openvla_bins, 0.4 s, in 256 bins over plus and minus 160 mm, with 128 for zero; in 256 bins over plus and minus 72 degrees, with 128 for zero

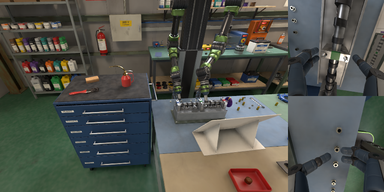R 313 34 1329, 2 83 56, -23 -54 81, 22, tips 0 -20 129, 12 19 131, -12 19 131. L 453 44 1089, 3 81 58, 14 57 -81, 85, tips 0 52 146, 12 -51 146, -12 -50 147. Base. Camera 802, -2 -83 -56

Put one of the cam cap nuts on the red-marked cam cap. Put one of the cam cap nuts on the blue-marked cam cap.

128 128 128 128 128 128 43 128 128 128 128 128 128 128 128 128 136 90 141 127 125 127 125 128 118 122 128 139 122 128 138 122 128 128 128
